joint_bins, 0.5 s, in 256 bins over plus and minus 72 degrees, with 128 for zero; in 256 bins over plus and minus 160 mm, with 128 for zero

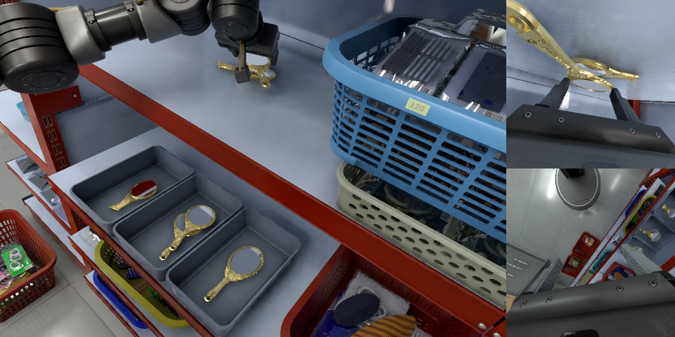R joints 155 -9 -112 90 -49 63 -159, 381 70 1367, 0 0 -100, 0 100 0, 110. L joints 73 41 -30 48 -26 -82 79, 715 690 1198, 29 71 -64, -93 38 0, 75. Torso joints 836. Camera 608 -7 1472, 15 75 -64, 99 -10 11

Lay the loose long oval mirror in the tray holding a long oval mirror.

128 128 128 128 128 128 128 255 122 128 138 141 116 117 136 151 127
